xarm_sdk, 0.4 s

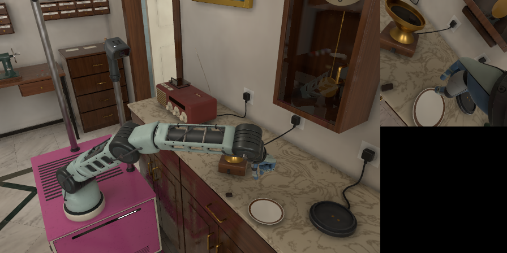R 881 440 129, -1 0 -100, -24 97 1, 10, tips 12 24 104, 13 55 105, 5 36 61, -9 34 55, -19 34 49. Camera 1435 -144 755, -76 44 -49, 52 85 -4
arm.set_servo_cartesian([881.3, 439.5, 129.2, 179.6, -0.6, -166.4])
arm.set_gripper_position(101)
arm.move_thumb(12.3, 23.7, 104.5)
arm.move_index(12.9, 55.3, 105.5)
arm.move_middle(5.2, 36.4, 60.9)
arm.move_ring(-8.7, 33.9, 55.0)
arm.move_little(-18.5, 33.5, 48.9)

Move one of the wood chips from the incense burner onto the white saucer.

arm.set_servo_cartesian([846.2, 413.1, 121.1, 179.4, -0.4, -178.0])
arm.set_gripper_position(237)
arm.move_thumb(12.4, 14.6, 104.4)
arm.move_index(12.9, 63.2, 105.4)
arm.move_middle(5.2, 36.4, 62.4)
arm.move_ring(-8.7, 33.9, 55.2)
arm.move_little(-17.9, 32.5, 50.5)
